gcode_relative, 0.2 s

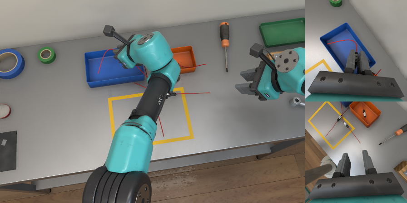R 695 -263 190, 35 50 -79, 82 -58 0, 34. L 894 74 124, 49 48 -73, 71 -71 1, 11. Camera 422 49 910, 34 -6 -94, -17 -99 0

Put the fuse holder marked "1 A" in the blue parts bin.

T2 G91 G1 X3.3 Y2.4 Z-10.7 A-0.2 B0.6 C1.6 S0.0
